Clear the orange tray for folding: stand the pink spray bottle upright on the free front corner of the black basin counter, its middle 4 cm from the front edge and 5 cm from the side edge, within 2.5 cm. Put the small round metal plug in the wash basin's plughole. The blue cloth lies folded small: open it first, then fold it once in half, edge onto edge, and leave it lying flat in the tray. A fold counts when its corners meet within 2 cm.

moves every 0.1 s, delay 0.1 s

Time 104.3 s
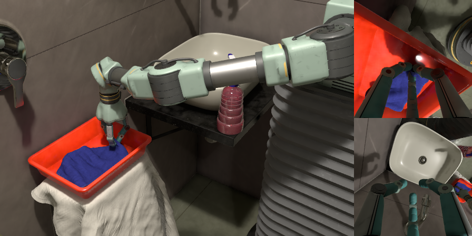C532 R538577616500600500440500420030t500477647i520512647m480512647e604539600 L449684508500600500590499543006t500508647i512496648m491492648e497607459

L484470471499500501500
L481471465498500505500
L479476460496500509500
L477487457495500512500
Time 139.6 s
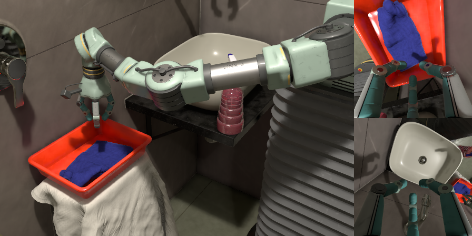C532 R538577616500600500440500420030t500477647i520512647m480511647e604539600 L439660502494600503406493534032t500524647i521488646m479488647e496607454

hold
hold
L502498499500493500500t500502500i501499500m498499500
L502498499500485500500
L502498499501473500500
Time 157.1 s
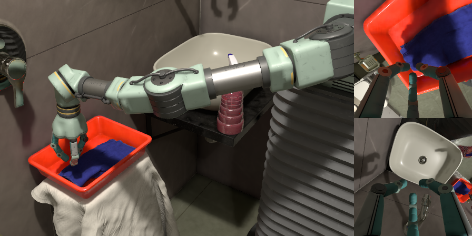C532 R538577616500600500440500420030t500477647i520512647m480512647e604539600 L425674472490599500557506582016t500516646i513492646m486492646e496606444

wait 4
L501506501501500501500
L500516501502500502500
L500526501503500503500
L500529501503501503500
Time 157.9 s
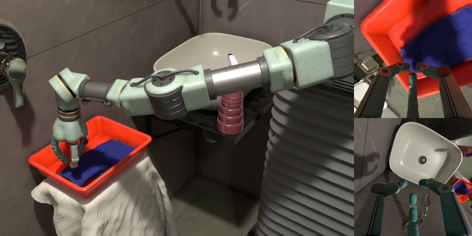C532 R538577616500600500440500420030t500477647i520512647m480512647e604539600 L425679472488599502557505582016t500516646i513492646m486492646e497608445

L501526501
L501521501
L502517500
L503514500
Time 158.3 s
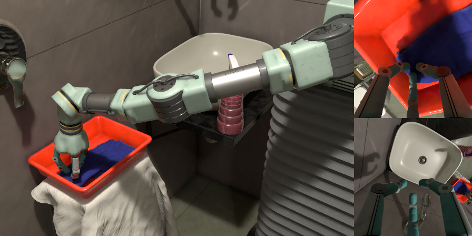C532 R538577616500600500440500420030t500477647i520512647m480512647e604539600 L424688472487599503557505582016t500516646i513492646m486492646e498612450

L503508500
hold
hold
hold
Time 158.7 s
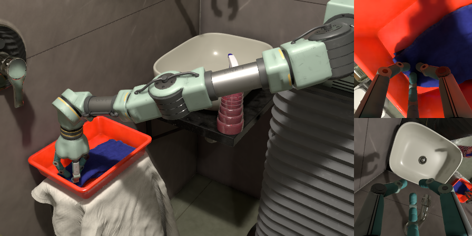C532 R538577616500600500440500420030t500477647i520512647m480512647e604539600 L424690472487599503557505582015t500516646i513492646m487492646e498613454

hold
hold
Lm499499501
hold
hold
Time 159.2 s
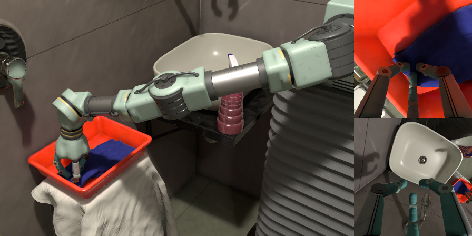C532 R538577616500600500440500420030t500477647i520512647m480512647e604539600 L424690472487599503557505582015t500516646i513492646m487492646e498613454

hold
Lm498499501
L504499499t500509500i507496500m491495501
L505499499t500520500i514492500m481489501
L506499498500499499500t500522500i514492501m478488501
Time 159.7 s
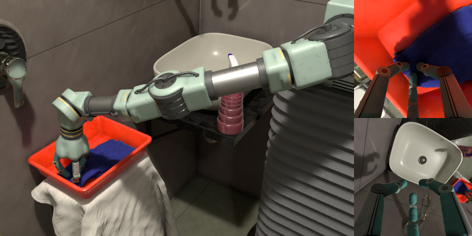C532 R538577616500600500440500420030t500477647i520512647m480512647e604539600 L424690473487599504557505582028t500524646i519489646m482490646e498613454

L506499497t500518499i510494500m479488501
L506499497500500499500t500511499m483491501
L506499497500500499500i498501500m492495501
Lt500488498i485509495m514508497
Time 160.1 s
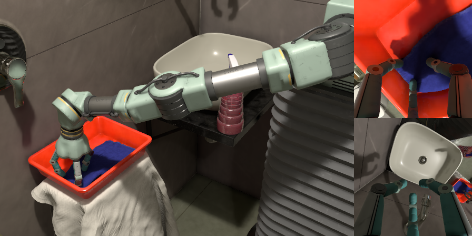C532 R538577616500600500440500420030t500477647i520512647m480512647e604539600 L424690472488599503557504582059t500542645i528484646m466481646e498613453

L505499498500500499500t500473493i472516486m531518488
L505499498500500499500t500464487i464521475m540524477
L505498499t500474489i474515481m530518481
L505496499t500490498i487506495m515507494
